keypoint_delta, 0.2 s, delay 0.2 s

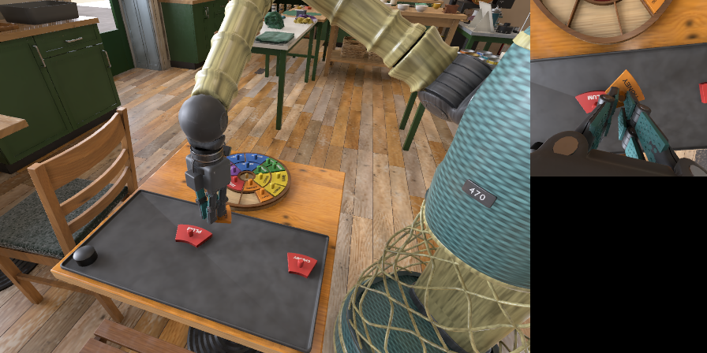R -108 457 465, -1 100 -1, 78 0 -63, 12. Base. Camera 1299, 2 61 80, 100 -3 0

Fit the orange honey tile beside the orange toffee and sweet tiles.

R534500573524501503477501503 B500500500
